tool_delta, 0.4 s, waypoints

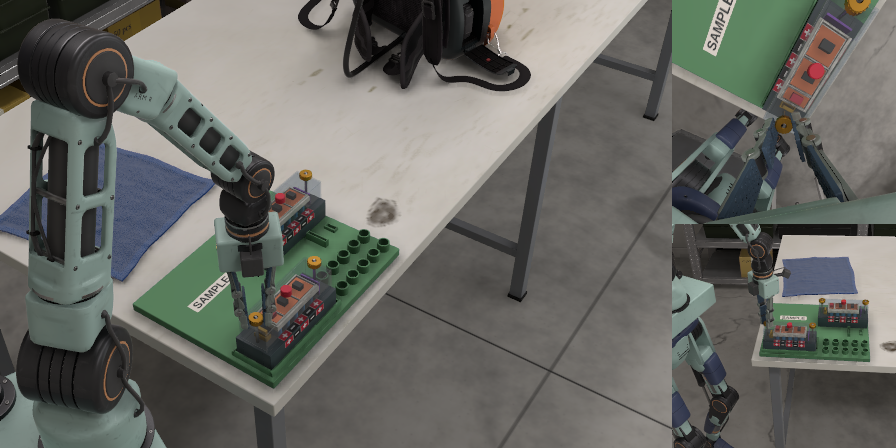R -129 1079 1020, 0 100 0, 99 0 16, 22. Base. Camera 2066, 0 66 75, 100 0 0

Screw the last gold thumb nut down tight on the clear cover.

R500500499500500515490 B500500500
